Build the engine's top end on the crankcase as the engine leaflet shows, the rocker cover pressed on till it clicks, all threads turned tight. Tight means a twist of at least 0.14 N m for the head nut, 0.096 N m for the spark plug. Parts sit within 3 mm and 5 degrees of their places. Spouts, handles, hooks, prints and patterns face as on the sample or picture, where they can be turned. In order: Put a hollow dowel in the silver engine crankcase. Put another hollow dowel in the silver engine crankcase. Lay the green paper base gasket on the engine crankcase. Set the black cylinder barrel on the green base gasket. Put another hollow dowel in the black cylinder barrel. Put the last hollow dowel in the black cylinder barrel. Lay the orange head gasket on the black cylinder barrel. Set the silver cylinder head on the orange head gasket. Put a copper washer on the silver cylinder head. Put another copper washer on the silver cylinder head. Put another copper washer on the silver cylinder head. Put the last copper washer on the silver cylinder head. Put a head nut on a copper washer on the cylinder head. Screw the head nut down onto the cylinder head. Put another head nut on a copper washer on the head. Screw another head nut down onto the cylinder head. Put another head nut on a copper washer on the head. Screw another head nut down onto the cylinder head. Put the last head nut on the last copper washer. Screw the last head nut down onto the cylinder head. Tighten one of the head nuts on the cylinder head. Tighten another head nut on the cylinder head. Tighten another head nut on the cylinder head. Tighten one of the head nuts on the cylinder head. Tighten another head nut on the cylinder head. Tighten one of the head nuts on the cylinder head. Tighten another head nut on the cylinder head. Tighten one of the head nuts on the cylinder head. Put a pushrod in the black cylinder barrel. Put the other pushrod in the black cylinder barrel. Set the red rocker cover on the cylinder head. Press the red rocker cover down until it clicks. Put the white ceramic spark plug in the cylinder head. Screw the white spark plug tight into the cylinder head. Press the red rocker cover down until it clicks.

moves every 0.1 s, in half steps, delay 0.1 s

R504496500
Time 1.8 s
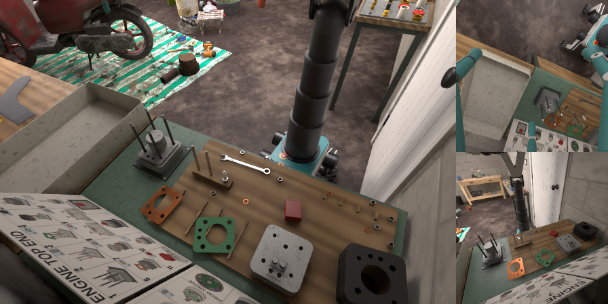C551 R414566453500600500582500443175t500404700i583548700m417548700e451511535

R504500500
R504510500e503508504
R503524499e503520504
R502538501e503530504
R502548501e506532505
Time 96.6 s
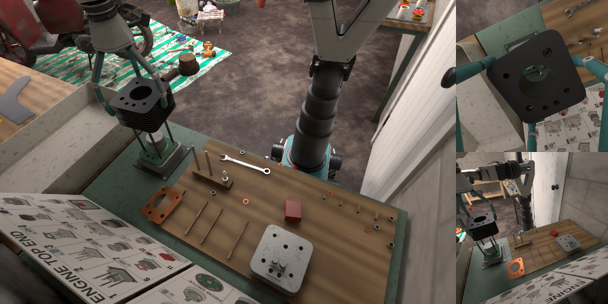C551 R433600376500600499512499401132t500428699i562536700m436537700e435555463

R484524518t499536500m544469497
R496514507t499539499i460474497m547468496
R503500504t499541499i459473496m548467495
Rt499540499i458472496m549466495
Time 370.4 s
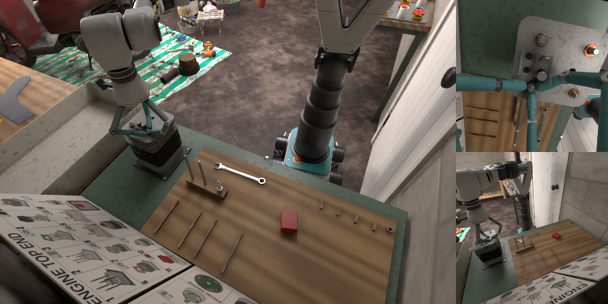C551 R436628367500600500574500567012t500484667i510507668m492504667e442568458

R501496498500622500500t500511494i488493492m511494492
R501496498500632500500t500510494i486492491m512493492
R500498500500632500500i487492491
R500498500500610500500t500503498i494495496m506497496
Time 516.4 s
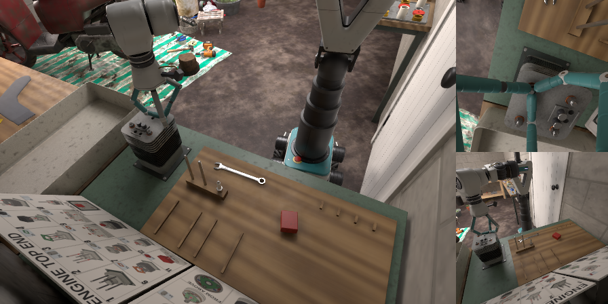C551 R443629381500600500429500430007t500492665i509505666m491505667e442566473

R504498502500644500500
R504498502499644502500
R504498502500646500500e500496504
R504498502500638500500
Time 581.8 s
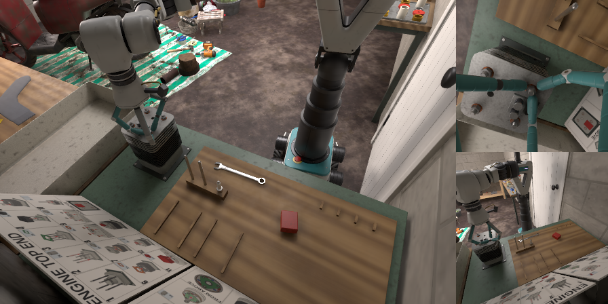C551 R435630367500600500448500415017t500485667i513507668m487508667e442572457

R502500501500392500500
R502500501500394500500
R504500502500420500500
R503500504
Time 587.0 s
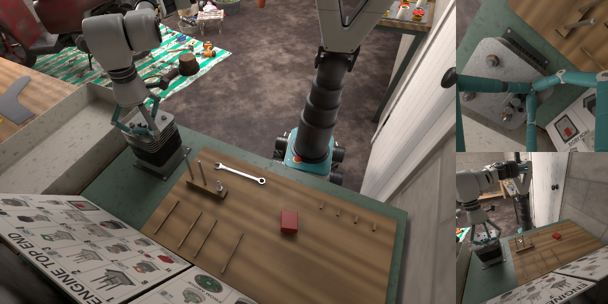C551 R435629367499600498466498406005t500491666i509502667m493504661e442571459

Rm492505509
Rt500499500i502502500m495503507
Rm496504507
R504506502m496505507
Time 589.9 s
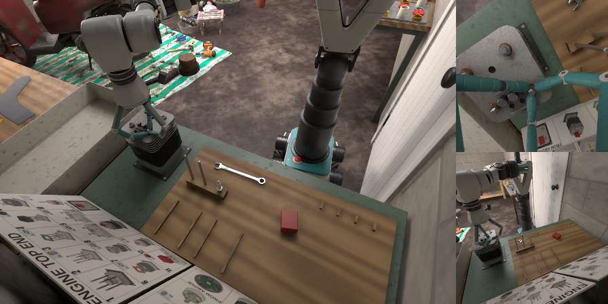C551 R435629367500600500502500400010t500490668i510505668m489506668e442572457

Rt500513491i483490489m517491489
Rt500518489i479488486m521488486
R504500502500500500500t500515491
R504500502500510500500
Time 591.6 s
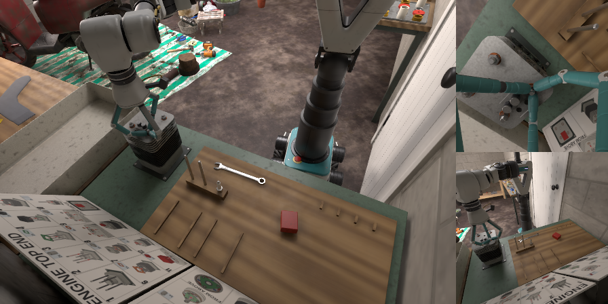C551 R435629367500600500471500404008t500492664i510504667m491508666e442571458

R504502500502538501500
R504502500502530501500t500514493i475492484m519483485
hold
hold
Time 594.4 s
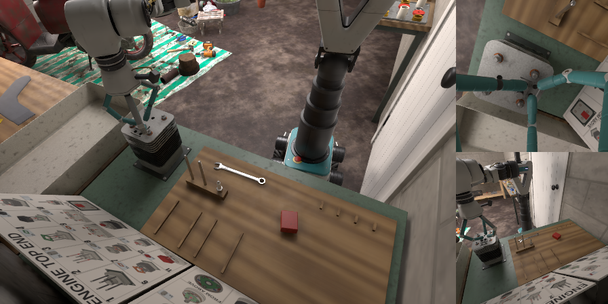C551 R431621369500600500441500419018t500485667i514508668m487508668e442569458

R448500531500542500500
R452522527500538500500
R460544524499532502500
R476552517499522502500
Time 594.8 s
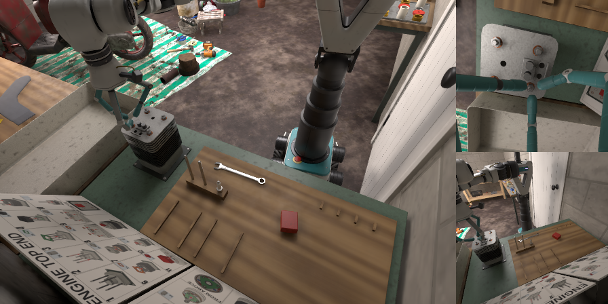C551 R423622373501600500425501434018t500485667i514508668m487508668e442568461

R488550510
R498532504
hold
hold
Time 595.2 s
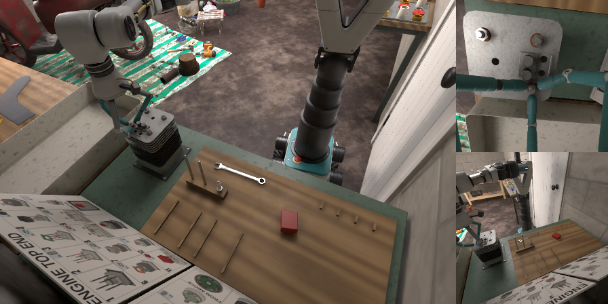C551 R420629375500600500420500440018t500485667i514508668m487508668e442569464

hold
Rt500502500i498499500m503498499
Rt500504500i496497500m505497499
hold
Rt500504500i496497500m504498500
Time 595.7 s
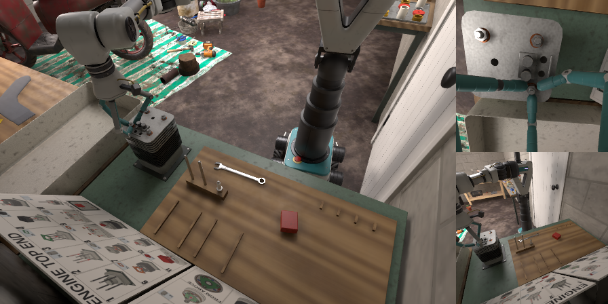C551 R420630375500600500420500440014t500487667i512507667m489506667e442569464

Rt500502498i497498498m503498498
Rt500509494i488494493m512493493
Rt500515490i481489487m519489487
Rt500516490i480489486m520489486
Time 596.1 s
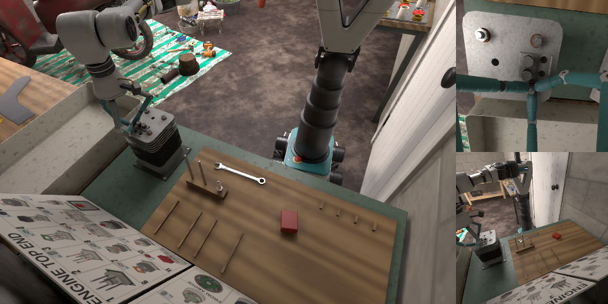C551 R420629375500600500420500440007t500491665i510505666m492505666e442569464

R504500502500502500500t500515491
R504500502500516500500t500514492i479489486
R502500501500530500500
R502500501500542500500
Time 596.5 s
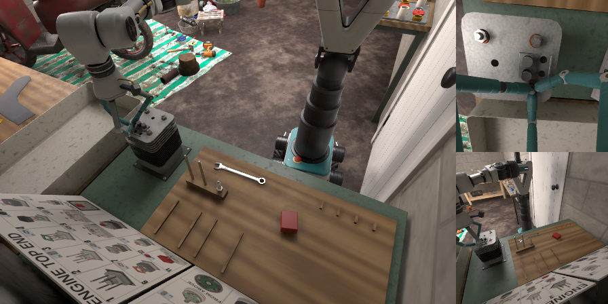C551 R420629375500600500418500443007t500492664i510506666m492505666e442569464

R502500501500546500500
R502500501500536500500
hold
hold
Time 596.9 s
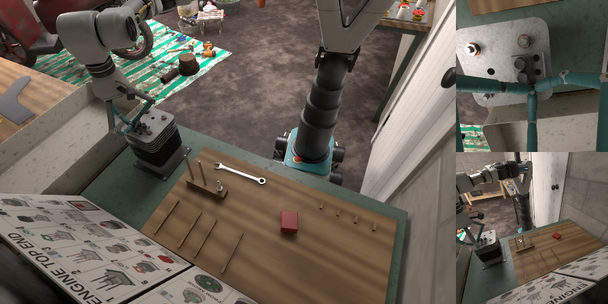C551 R420629375500600500407500462007t500492664i510506666m492505666e442570464

Rt500513493m521488485
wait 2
Rt500507497i488494493m511494493
Rt500501500i499500500m501500500
Rt500499500i501500500m499500500
Rt500498500i501501500m499501500
Rt500497500i502501500m498501500
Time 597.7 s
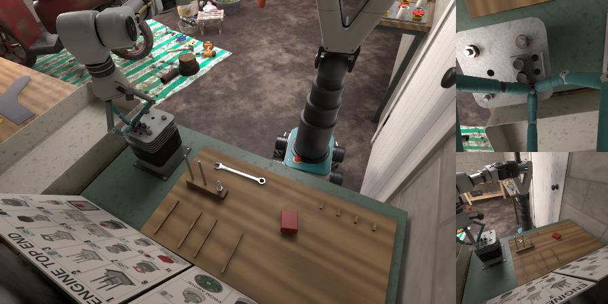C551 R420629375500600500406500465009t500491663i511506667m491506667e442570464

Rt500497501m497502500
Rt500498502
hold
Rt500498502
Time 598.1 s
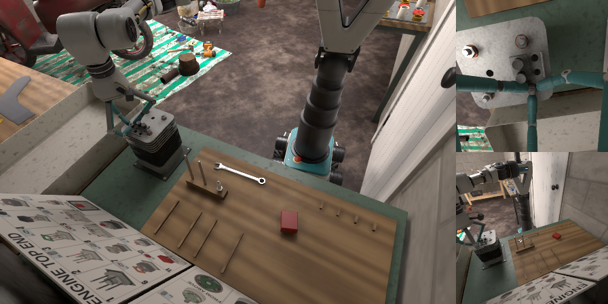C551 R420630375500600500406500465015t500487665i512507667m488507667e442570464

Rt500498502i501501500m499500501
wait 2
R504498502500464500500e499492502
R504498500500428500500
R504498502500398500500t500499501
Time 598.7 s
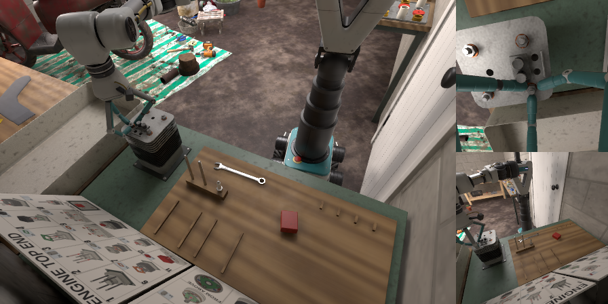C551 R420630375500600500408500461017t500486666i513508667m487507667e442569464

R504498502500388500500
R504498502500384500500
R504498502500390500500
R503498499500420500500
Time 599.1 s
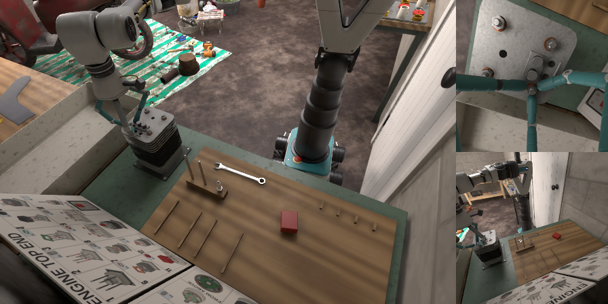C551 R420630375500600500445500417018t500485667i513508667m487507668e442569464

hold
R503500499500482500500
hold
hold
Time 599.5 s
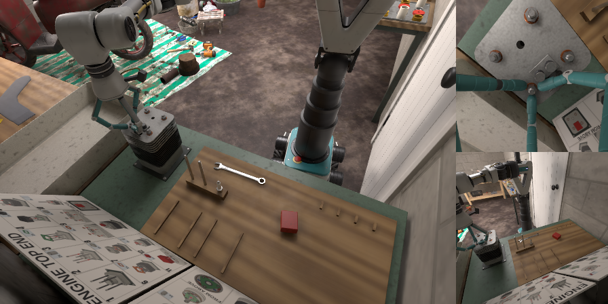C551 R420630375500600500476500403018t500485667i513509667m487507668e442569464

hold
Rt500502500i499498501m503499500
Rt500505500i497497501m504498500
Rm504497500
Rt500505501i497497501m504498500
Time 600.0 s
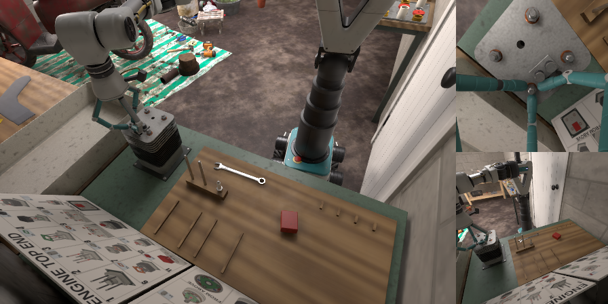C551 R420630375500600500478500403015t500487667i512508667m489507668e442569464

Rt500501500i500499500m500499500
Rt500506496i493495496m508495495
Rt500514491i485490490m516490489
Rt500518488i479487486m522488485
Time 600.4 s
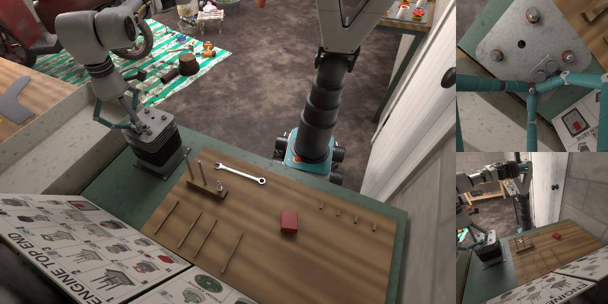C551 R420629375500600500477500403009t500489667i510507667m491505667e442569464

R504504502502504501500
R504504502500518500500
R504504502500534500500
R504504502500546500500
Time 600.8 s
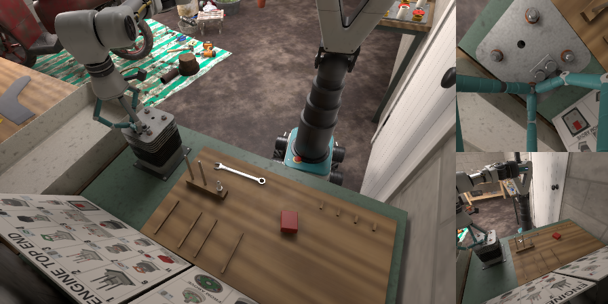C551 R420629375500600500475500403007t500492664i509507666m492505667e442569464

R504504502500552500500
R504504502500554500500
R504504502500552500500
R504504502500540500500
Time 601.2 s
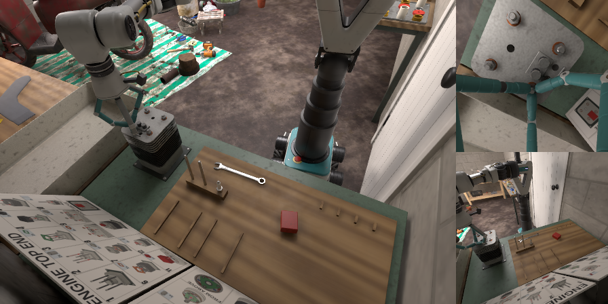C551 R420629375500600500451500413007t500492664i509507666m492505667e442569464

hold
hold
hold
hold
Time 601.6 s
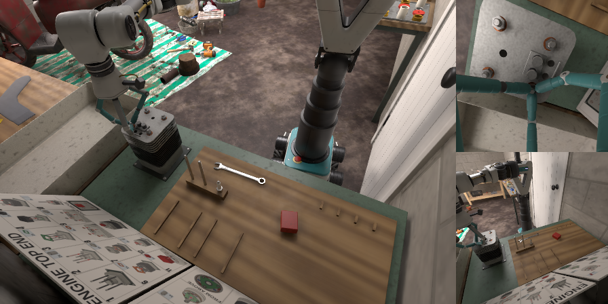C551 R420629375500600500438500422007t500492664i509507666m492505667e442569464

hold
R502504501500516500500
R502504501500530500500
R504504502500540500500
R504504502500542500500
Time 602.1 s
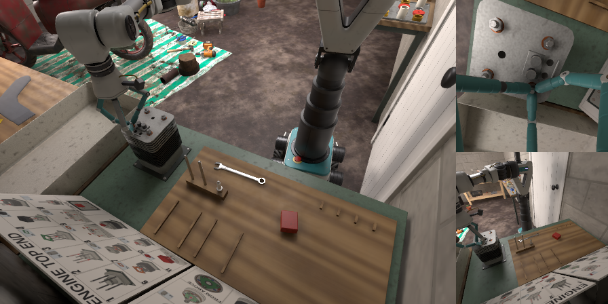C551 R420629375500600499433500426007t500492664i509507666m492505667e442569464

R504504502500532500500
hold
hold
hold
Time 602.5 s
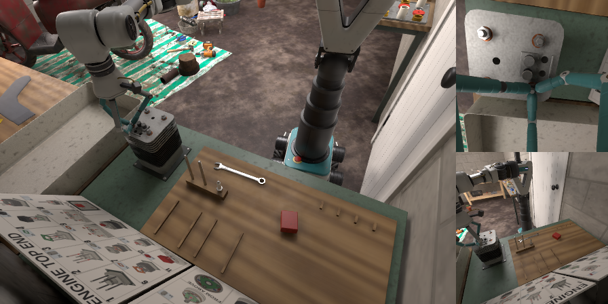C551 R420629375500600499421499438007t500492664i509507666m492505667e442569464

hold
R502504501501516498500
R502504501501530498500
R504504502500540500500
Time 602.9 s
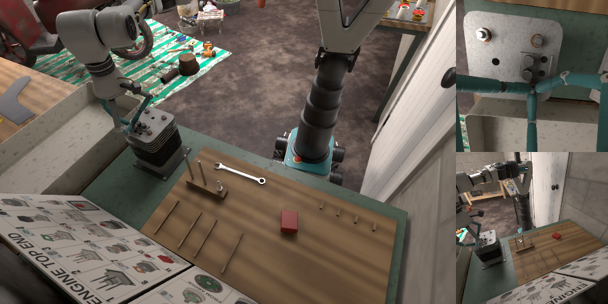C551 R420629375500600499420500440007t500492664i509507666m492505667e442569464

R504504502500542500500e499496497
R504504502502532501500
hold
hold
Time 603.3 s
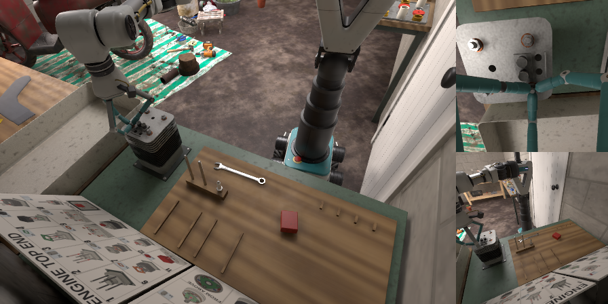C551 R420629375500600500410500457008t500491665i510507666m492505667e442569464

hold
hold
Rt500512493i483490490m516490489
Rt500504498i494496497m506496497
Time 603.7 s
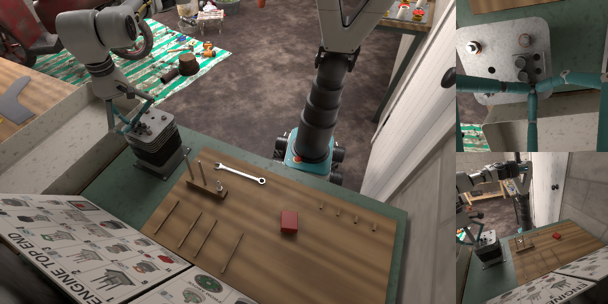C551 R420629375500600500408500460008t500491665i510507666m492505667e442569464

Rt500499500i500500501m500500501
Rt500498500i501500500m499501500
Rt500498500i502501500m498501500
Rt500497501i502502500m498501500
Rt500497501m498501500
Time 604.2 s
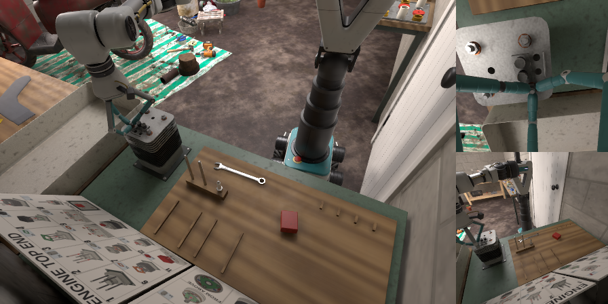C551 R420629375500600500408500460011t500490664i512507666m491506667e442569464

Ri500500501m497502500
hold
Rt500500501
hold
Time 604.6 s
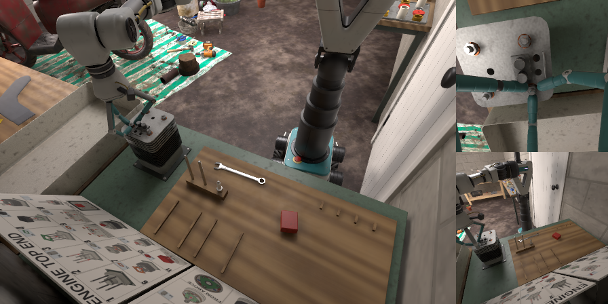C551 R420630375500600500408500461015t500487665i513508667m488508667e442569464

Rt500500501
hold
Rt500499500i501500500m499500500
Rt500498501
R503488499
R503470499
R506454501498492499500
R513446505500478500500
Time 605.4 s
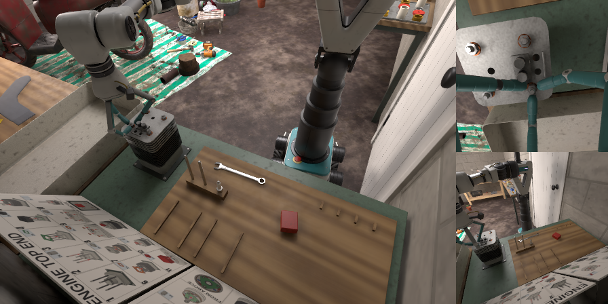C551 R420629375500600500408500461018t500485667i513508667m487508667e442569464

R519452507500466500500
R521464507500456500500
R523476508500452500500
R524484506500450500500
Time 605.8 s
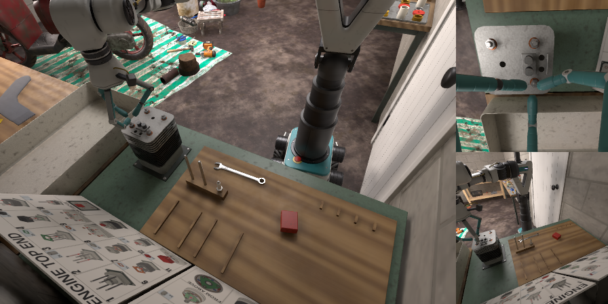C551 R422621376500600500415500447018t500485667i513508667m487508667e441567464

R526490507500450500500
R526494507500452500500
R525496509500452500500
R523496508500450500500
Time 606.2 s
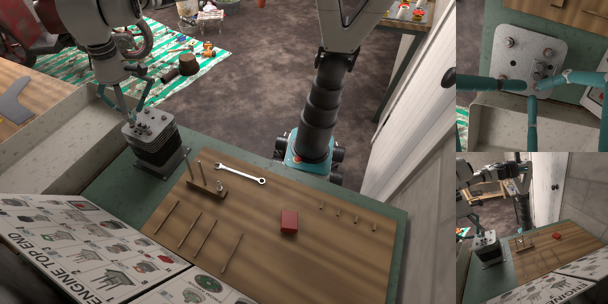C551 R426620376500600500433500426018t500485667i513508667m487508667e441567465

R523496508500450500500
R523498508500450500500
R525498509500450500500
R525498509500450500500
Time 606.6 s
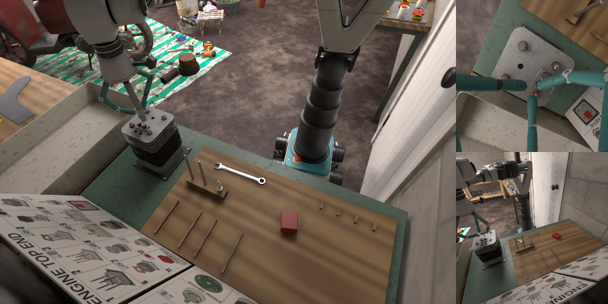C551 R429620377500600500456500410018t500485667i513508667m487508667e441566467

R526496507500450500500
R526496507500450500500
R524496506500450500500
R523498508500450500500
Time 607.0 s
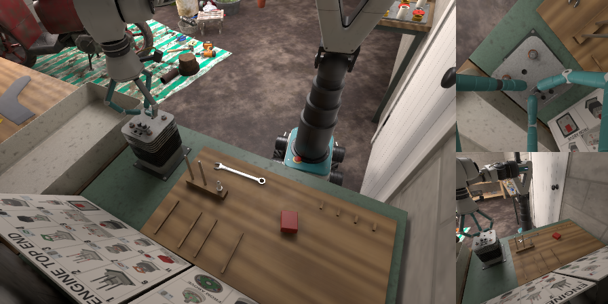C551 R433620378500600500483500401018t500485667i513508667m487508667e441566468

R523498508500452500500
R525498509500452500500
R525498509500450500500
R525500509500450500500
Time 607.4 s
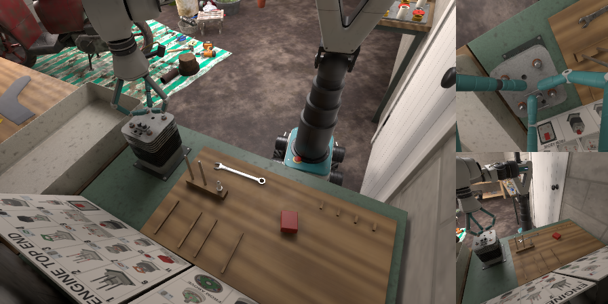C551 R436620379500600500511500401018t500485667i513508667m487508667e442566470

R526502507500450500500
R526504507500450500500
R524514506500452500500
R523526508500452500500
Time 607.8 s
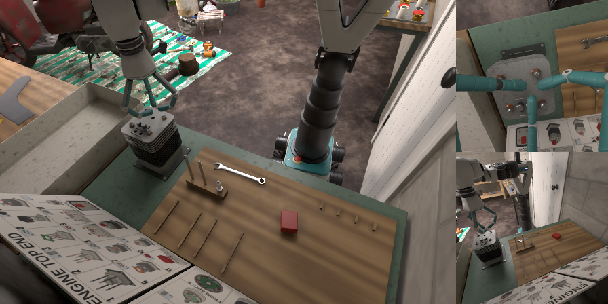C551 R440620380500600500538500408018t500485667i513508667m487508667e442565471

R520540506500462500500
R513548505500476500500
R507542504
R504528502
